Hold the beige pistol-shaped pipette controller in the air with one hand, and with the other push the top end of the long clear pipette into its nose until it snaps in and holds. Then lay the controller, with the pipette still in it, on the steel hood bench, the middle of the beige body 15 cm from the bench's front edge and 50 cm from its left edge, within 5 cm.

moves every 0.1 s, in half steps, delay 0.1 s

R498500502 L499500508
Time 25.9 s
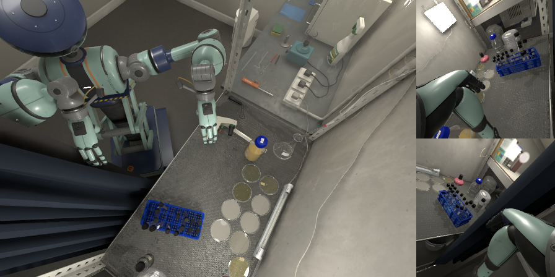C567 R418662308499600500522501403096t515488623i521606624m504606625r487607622e334631317 L507670332500600501478500597096t515512623i521394624m504394625r487393622e511653434

hold
L501500508i501500500r500511501
Li502500500m501500500r500542494
Li502500500m502500500r502563467
Lr503549448
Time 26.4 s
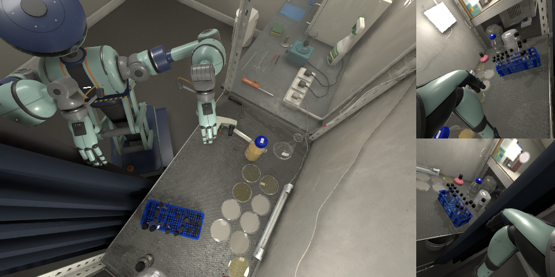C567 R418662308499600501522501403096t515488623i521606624m504606625r487607622e334631317 L507670332500600501478499597096t515512623i523395624m505394625r487425619e511653434

Lr502521457
Lr501502478
hold
Lr500499497
hold
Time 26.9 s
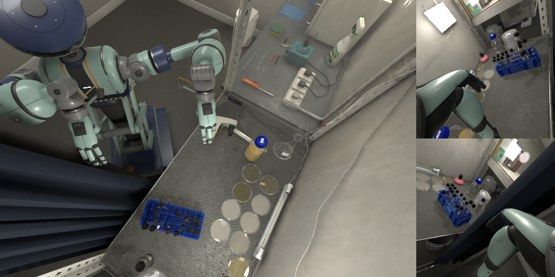C567 R418662308499600501522501403096t515488623i521606624m504606625r487607622e334631317 L507670332500600501478499597096t515512623i523394624m506394625r490460567e511653434

Ri501500500r500489501
Ri502500500m501500500r500458494
Rm502500500r502437467
Rm502500500r503451448
Ri501500500r502480459
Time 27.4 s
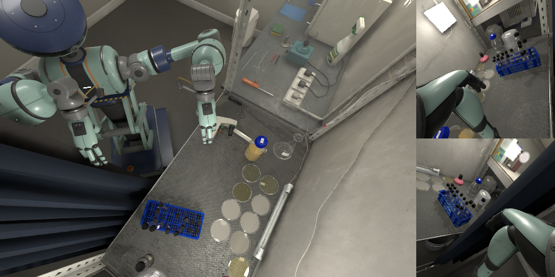C567 R418662308499600501522501403096t515488623i523605624m505606625r489548601e334631317 L507670332500600501478499597096t515512623i523394624m506394625r490459566e511653434

Rr501497481
Rr500499493
Ri500498501r500501495 Li500502501
R507490505502500496500t500504501i500493501m500496500e502502500 L503498512498496500500t500496501i500507501m500504500
R517480506503502492500t500507501i500490501m500493500e501490506 L508494519494492503500t500493501i500510501m500507500
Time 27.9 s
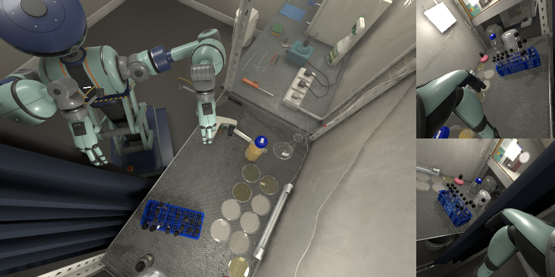C567 R418662308500600501522501403096t515488623i524604625m506606625r490540567e334631317 L507670332500600501477499597096t515512623i523396625m506394625r490459566e511653434

R527468507507502485500t500509501i500489500m500490500e501478514 L513490531490486505500t500491501i501511500m500510500
R539458508510502479500t500510501i500490500m500490500e506478516 L518488538486480505500t500490500i501510500m500510500e521588472
R543454510512502477500t500510500i500490500m500490500e513494509 L516488535484478504500t500490500i500510500m500511500e521610446
R543456508514502477500t500511500i500490500m500489500e520506502 L517490530484478504500t500490500i500510500m500511500e509586451
R541456506512502477500t500510500i500490500m500489500 L519492530486478505500t500490500i500510500m500511500
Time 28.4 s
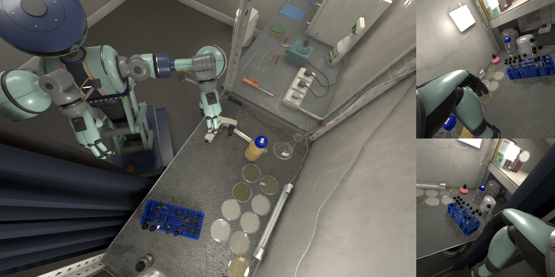C567 R428652310516598509521505402070t515503625i524586626m506591625r490541566e335624321 L510666337497599488462510592070t515497624i524414626m506410625r490459566e516675426

R543450510512504475500t500510500i500490500m500489500 L517484534484476506500t500489500i500510500m501510500
R552442513515504470500t500510500i500495500m500490500 L520480540480474506500t500489500i500505500m501510500
R558440512517504468500t500508500i500496500m500495500 L522480540480472506500t500496500i500504500m500505500e497520506
R559442510517504468500t500503500m500496500 L524480536480470506500t500497500m500504500e497512514
R557442510515504468500t500499500m500499500e526490518 L522480536480470506500t500501500m500501500e497510514
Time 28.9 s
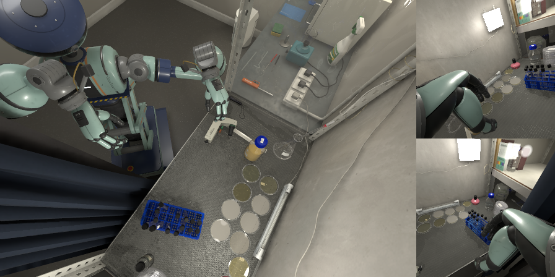C567 R443637312542588521520514403043t515518625i524575626m506576625r490541566e341624324 L516661345497595470439522577044t515484624i524425626m506424625r490459566e515691420

R557442510515504468500t500506499i500496499m500495499r500500499e519476528 L522480536480470506500t500492499i499505499m500505499r500500498e498510516
R556440513515504468500t500502500i500501500m500499500r500499500e521478528 L524480536479470506500t500498500i500500499m500501500r500501500e498508516
R556446513515504468500i500501500e526488523 L527486531479472506500t500499500i500498500e497514510
R551456509515502466500e521500514 L531490525480472506500r500500501e496516504
R543468508515502466500e512508501 L534494521480470506500m500499500e495514511
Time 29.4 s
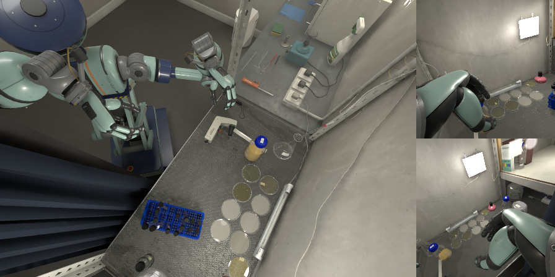C567 R460621314566569531522522405039t515520625i524574625m506574625r490540566e347617332 L524656353502587451420531551039t515481624i524426625m506426625r490460566e513696423

R535486509513502467500r500501500e499512486 L534496517480470504500e495516513
R527500509513500467500e489520473 L536498517478470502500e493520507
R523512506511498467500 L540502514478470504500
R520518504511498465500 L543506508478470504500
R521518506511500465500 L549510503480470502500
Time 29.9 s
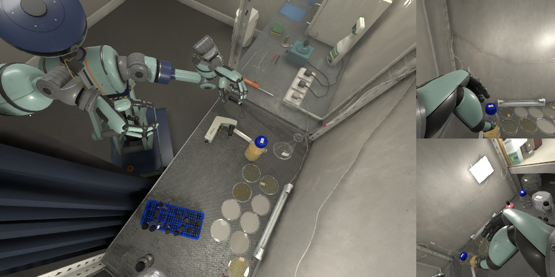C567 R470619316583541538530525408040t515519625i524574625m506574625r490541566e344618330 L535656356515576437408534520040t515481624i524425625m506426625r490460566e511703424

R521518508511500467500 L548512501480470502500
R521516512511498467500 L550516501480470502500
R519518510511498467500 L554518497478470502500
R517518510511498471500 L556520492478470502500
R515516511510498477500 L556522492480468502500
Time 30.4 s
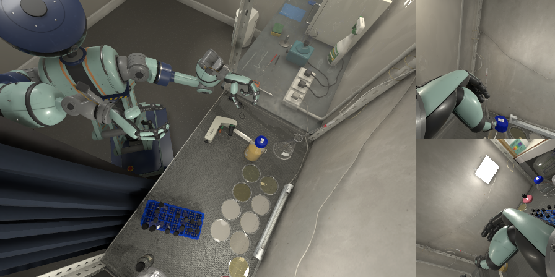C567 R476623317591509541538524411040t515519625i524574625m506574625r490541566e341620327 L550660354532563429406532486040t515481624i524425625m506426625r490460566e508711422

R513514507508500481500 L556522492480468500500
R509510505505500485500 L555520490478470500500
R502504504501500492500 L555520490478470502500
L556520492478470502500
L556520492480470500500
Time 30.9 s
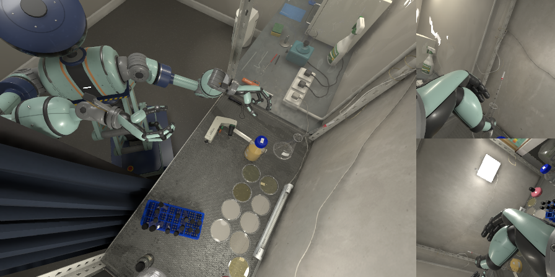C567 R479625317591495542542523412040t515519625i524574625m506574625r490541566e344632319 L566665351552550431415525454040t515481624i524425625m506426625r490460566e506716420

L555520490480468500500
L555522490478468502500
L555522490478470502500
L555520490480470502500
L553520491480470502500
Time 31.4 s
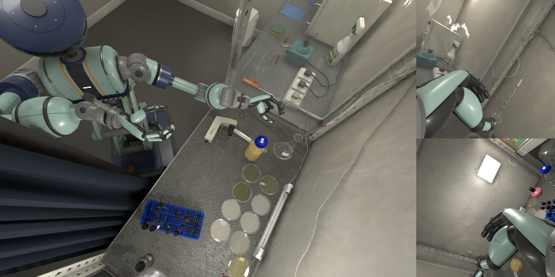C567 R479625317591495542542523412040t515519625i524574625m506574625r490541566e344632319 L583671348570538440432512428040t515481624i524425625m506426625r490460566e506717412

L553520491478470500500
L553520489478470500500
L549518491482474502500
L542516494484478502500
L532512497488482501500
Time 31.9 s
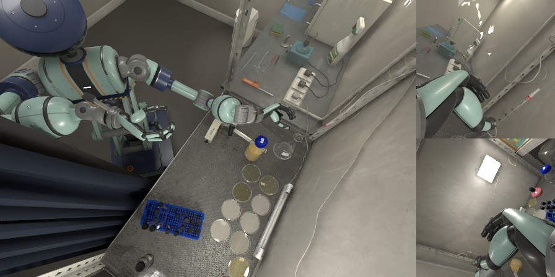C567 R479625317591495542542523412040t515519625i524574625m506574625r490541566e344632319 L598676345584529455454496411040t515481624i524425625m506426625r490460566e506713398

L520508498490488501500
L510504501494494501500
L502502502
hold
hold
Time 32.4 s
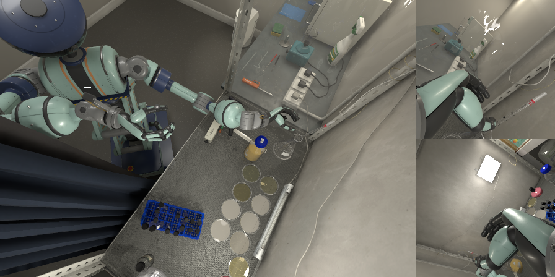C567 R479625318591495542542523412040t515519625i524574625m506574625r490541566e344632319 L602677344588527460461491408040t515481624i524425625m506426625r490460566e506710392

hold
hold
R499502506 L499500506
R499502508 L497500508
hold
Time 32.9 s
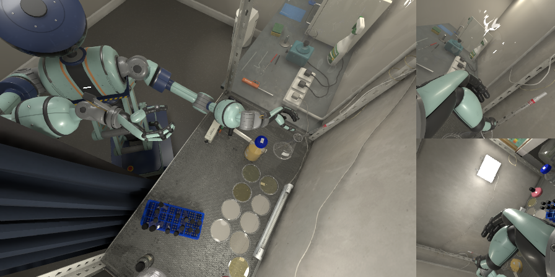C567 R479625318591495542542523412040t515519625i524574625m506574625r490541566e344632319 L602677344588527460461491408040t515481624i524425625m506426625r490460566e506710392

hold
hold
L510502497t500498500i500502500m500502500
L523504488t500495500i500505500m500505500
L530506479
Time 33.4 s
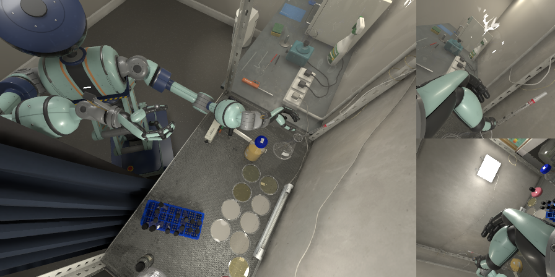C567 R479625318591495542542523412040t515519625i524574625m506574625r490541566e344632319 L604678344588527460461491408038t515480624i524426625m506427625r490460566e506710392

L534508475t500496500i500505500m500505500
L532508481t500497500i500504500m500504500
L525508487t500499500i500501500m499500500
L521506490t500493499i500503499m500503499r500500499
L519506492t499500500i500501500m500501500r500500499
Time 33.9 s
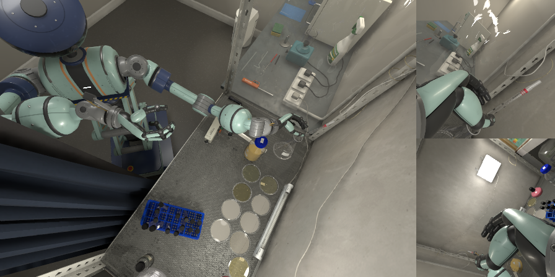C567 R479625318591495542542523412040t515519625i524574625m506574625r490541566e344632319 L613680338588527460461491408027t515475624i524433625m506432625r490460566e506703384

L516506494t500499500i500501500
L514506497t501492498i499505499m500504499r500500498
Lt500499500i500501500m500501500r500500501
Lt500502501i500499501m500499501r500500501
hold
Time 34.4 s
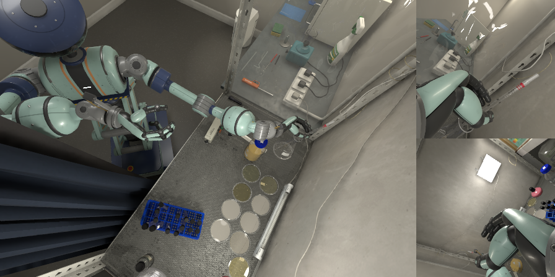C567 R479625318591495542542523412040t515519625i524574625m506574625r490541566e344632319 L617681335588527460461491408018t516469623i523436625m506436625r490460565e506698381

hold
L498502502
L498502500
hold
hold
Lt500498500i500503500m500503500
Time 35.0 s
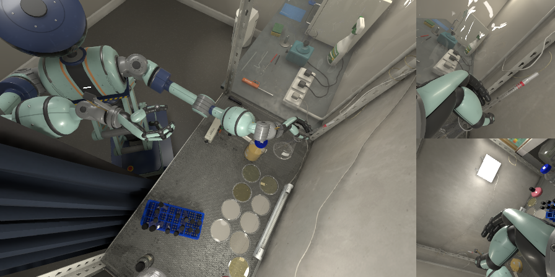C567 R479625318591495542542523412040t515519625i524574625m506574625r490541566e344632319 L617681335588527460461491408023t515472625i523434626m506434626r490460566e506698380

Lt500494500i500506500m500506500
Li500507500m500506500
Lt500495500i500507500m500506500
Lt500495500i500507500m500506500
Lt500495500i500507500m500506500
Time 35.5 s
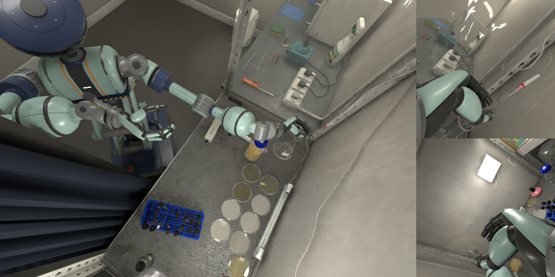C567 R479625318591495542542523412040t515519625i524574625m506574625r490541566e344632319 L617681335588527460461491408009t515466625i523442626m506442626r490460566e506698380

Lt500499499i500505499m500506499
Lt500496498m500502498
Lt501490497i499504498m500503498r500500498
Lt501487496r500500497
Lt501489497m499504498r500500497
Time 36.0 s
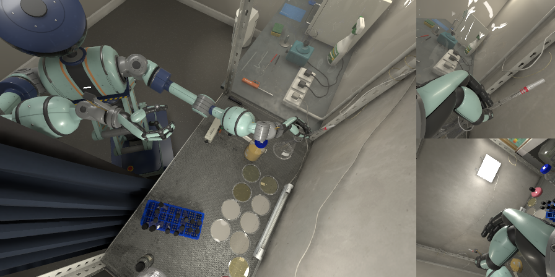C567 R479625318591495542542523412040t515519625i524574625m506574625r490541566e344632319 L617681335588527460461491408005t515465624i524446626m507445626r490460565e506698380

Li499505498r500500497
Lr500500497
hold
Lm500504498r500499497
L496496504t502488497i498506498m500505498
L495482507498498496500t502486495i498507497m500506497r500499497
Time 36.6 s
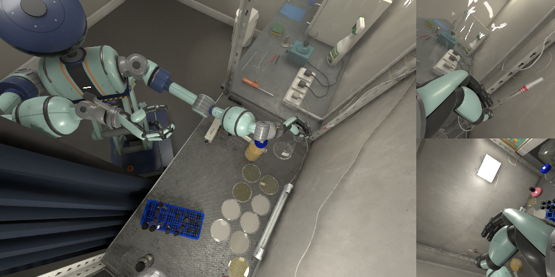C567 R479625318591495542542523412040t515519625i524574625m506574625r490541566e344632319 L617681335588527460461491408004t515465624i524446626m506445625r490459560e506698380

L495462507497498494500
L495444507497500492500r500499498
L493432507497500490500t502487496
L493422509497500488500e498462484
L493416509497500486500e503456486
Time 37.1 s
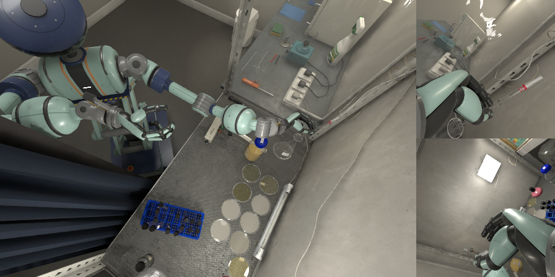C567 R479625318591495542542523412040t515519625i524574625m506574625r490541566e344632319 L617670335589521460461492408004t515464624i524446625m506445625r490458556e506694379

L491410507496500484500e498454476
L489402507494500484500e491452473
L483398508494500484500
L475402513496502484500
L459412508496508484500
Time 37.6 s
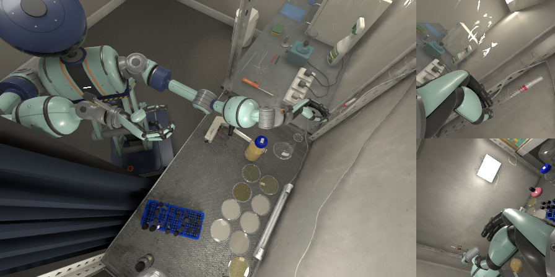C567 R479625318591495542542523412040t515519625i524574625m506574625r490541566e344632319 L615643336591507460460494409004t515465624i524446625m506445625r490458556e507684377

L442428508496514484500
L428458503497524486500
L417484498499532488500e505562534
L413494495501534490500e504558540
L411496497501534490500e502550538
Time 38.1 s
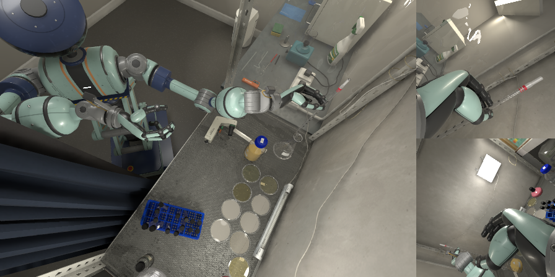C567 R479625318591495542542523412040t515519625i524574625m506574625r490541566e344632319 L598627335583494444444498417004t515465624i524446625m506445625r490458556e509692384

L409496495501536490500e499544534
L409496493501536492500e497538526
L409500493503536494500e494534521
L409504491503536494500e494532517
L408510487504536496500e491530509
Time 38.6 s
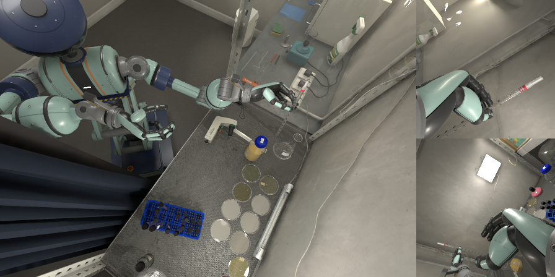C567 R479625318591495542542523412040t515519625i524574625m506574625r490541566e344632319 L572626331559489420420505440004t515465624i524446625m506445625r490458556e509703396

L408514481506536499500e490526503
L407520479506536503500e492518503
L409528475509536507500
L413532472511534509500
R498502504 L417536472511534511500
